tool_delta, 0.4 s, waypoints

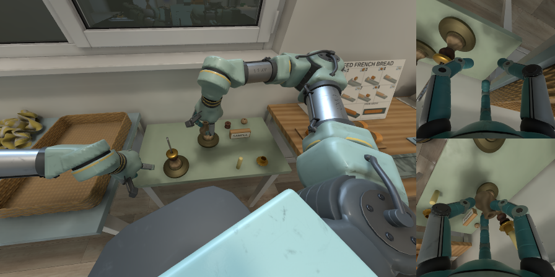R -9 375 406, -12 95 29, -30 -31 90, 31, tips 0 -30 147, 16 9 146, -21 9 148. L -256 465 270, -3 90 44, -54 36 -76, 50, tips 0 33 147, 29 -17 147, -29 -16 147. Base. Head -29 48. Camera 1317, 0 74 67, 100 0 0

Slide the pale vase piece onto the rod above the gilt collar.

R651506463488519445485t500500500i492499497m507499498 L500501500500500500501t500501500i501499500m500500500 B500500500 E501500
